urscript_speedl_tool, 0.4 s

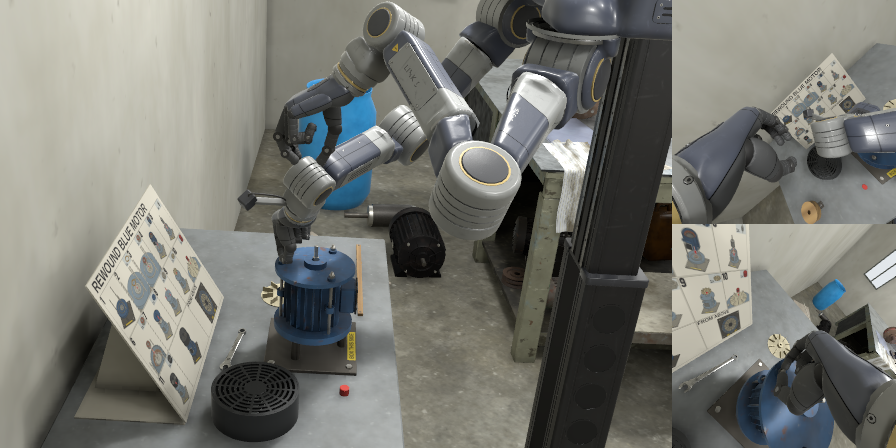R -61 706 1316, 0 100 0, -26 0 97, 0, tips 19 36 107, 18 56 110, 7 45 63, -10 43 56, -22 42 51. L -19 426 1144, -2 100 -1, 98 2 -19, 26, tips 15 -27 124, 24 -67 125, 7 -67 125, -10 -40 66, -21 -39 59. Base. Camera 898, 2 43 90, 100 -5 0

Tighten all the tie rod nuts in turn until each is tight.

speedl(in_tool([-0.001, 0.001, 0.001, -0.01, -0.01, 0.43]), a=5) # right
rq_move(254) # right
set_thumb([0.000, 0.000, 0.000]) # right
set_index([0.000, 0.000, 0.000]) # right
set_middle([0.000, 0.000, 0.000]) # right
set_ring([0.000, 0.000, 0.000]) # right
set_little([0.000, 0.000, 0.000]) # right
speedl(in_tool([0.000, 0.000, 0.000, 0.00, 0.00, 0.00]), a=5) # left
rq_move(185) # left
set_thumb([0.000, 0.000, 0.000]) # left
set_index([0.000, 0.000, 0.000]) # left
set_middle([0.000, 0.000, 0.000]) # left
set_ring([0.000, 0.000, 0.000]) # left
set_little([0.000, 0.000, 0.000]) # left
set_base([0.000, 0.000, 0.000])
